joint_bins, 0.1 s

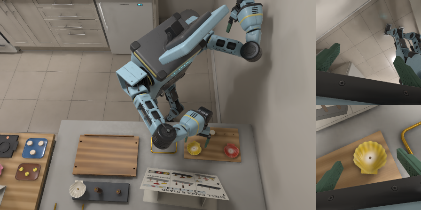R joints 110 21 -115 111 -110 96 151, 442 -163 91, 27 -47 -84, -86 -51 1, 110. L joints 117 4 49 131 53 110 34, 131 477 374, -1 0 -100, 0 -100 0, 110. Torso joints 483. Base. Camera 591 -582 1378, -34 30 -89, 69 73 -2

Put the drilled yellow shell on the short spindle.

127 128 128 127 127 127 128 255 128 128 128 128 128 128 128 255 128 128 128 128
